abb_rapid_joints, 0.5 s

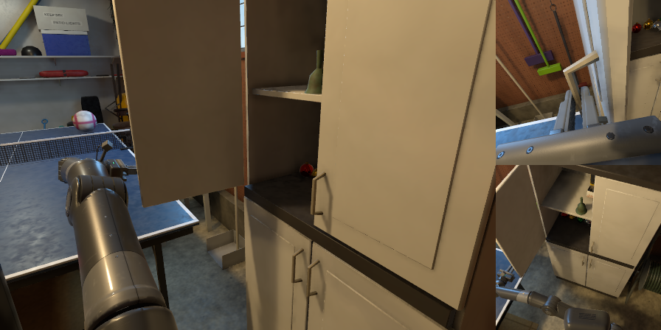R joints -86 70 18 33 -95 95 102, 249 804 1022, 98 -1 -19, -1 -100 0, 12. Camera 34 -214 1362, 50 80 -32, 85 -53 -2
MoveAbsJ [-86.4,70.2,18.5,32.8,-95.4,94.7,102.5], vmax, fine, tool0;
g_MoveTo 12.0;

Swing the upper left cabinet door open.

MoveAbsJ [-86.2,69.8,18.3,33.8,-96.0,93.1,103.4], vmax, fine, tool0;
g_MoveTo 26.8;
